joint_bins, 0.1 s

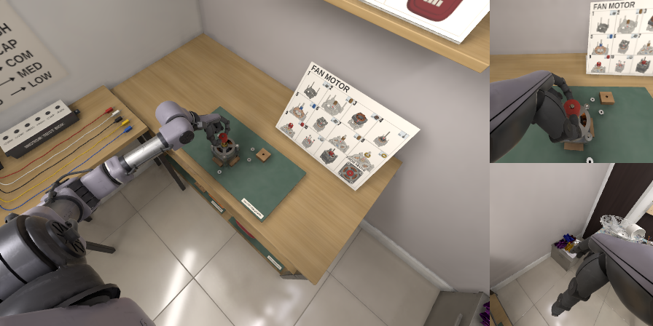R joints -3 7 135 -21 -100 67, 403 -362 246, 31 13 -94, 38 -92 0, 96, tips 15 -12 123, 26 105 124, 5 106 125, -16 106 122, -40 102 103. L joints -6 43 106 47 -55 41, 483 410 138, 9 -49 -87, -93 -35 11, 15, tips 16 -25 108, 23 -65 110, 5 -45 63, -12 -43 56, -28 -40 51. Torso joints 480. Base. Head 43 63. Camera 206 43 833, 33 31 -89, 68 -73 0

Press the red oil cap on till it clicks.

128 128 128 128 128 128 255 128 128 128 128 128 128 128 128 128 128 128 128 128 128 128 129 124 124 127 129 124 0 128 128 128 128 128 128 128 128 128 128 128 128 128 128 128 128 128 128 128 128 128
